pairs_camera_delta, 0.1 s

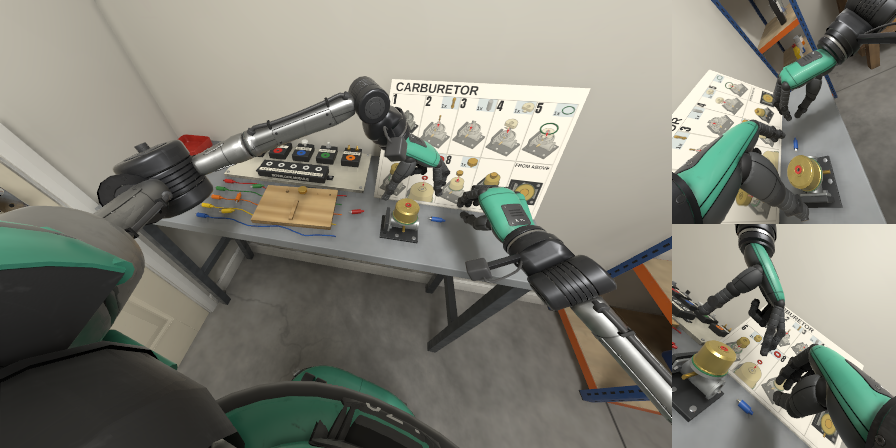R 279 -32 484, -1 -3 100, -7 -100 -3, 8, tips 15 35 124, 21 58 125, 4 58 125, -12 59 122, -28 61 110. L 167 -69 487, 6 63 77, -99 13 -3, 96, tips 15 12 123, 23 -103 125, 6 -106 125, -10 -40 66, -22 -39 59. Base. Head 21 45. Camera 466, -3 -64 -77

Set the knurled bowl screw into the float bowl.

R: position x=+0 y=+0 z=+0 grip=+1 thumb thumb_x=+0 thumb_y=+0 thumb_z=+0 index index_x=+0 index_y=+0 index_z=+0 middle middle_x=+0 middle_y=+0 middle_z=+0 ring ring_x=+0 ring_y=+0 ring_z=+0 | L: position x=-14 y=-4 z=+6 grip=-12 thumb thumb_x=+0 thumb_y=-11 thumb_z=+1 index index_x=+0 index_y=+10 index_z=+0 middle middle_x=+0 middle_y=+12 middle_z=+0 ring ring_x=+0 ring_y=+0 ring_z=+0 little little_x=+1 little_y=+0 little_z=+0 | base forward=+0 left=+0 turn_left=+0.0
